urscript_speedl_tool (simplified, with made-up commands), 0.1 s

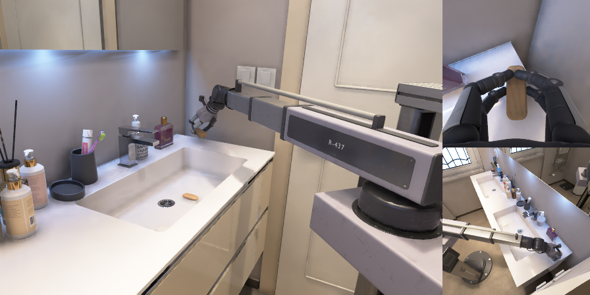R -94 379 1417, -44 74 51, 75 -1 66, 0, tips 18 -11 142, 18 4 140, -18 23 146, -18 -23 146. Camera 1260, 1 31 95, 100 -5 0

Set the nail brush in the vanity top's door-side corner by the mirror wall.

speedl(in_tool([0.094, -0.019, 0.087, 0.47, 0.02, -0.52]), a=5)
rq_move(255)
set_thumb([0.000, 0.000, 0.000])
set_index([0.000, 0.000, 0.000])
set_middle([0.000, 0.000, 0.000])
set_ring([0.000, 0.000, 0.000])
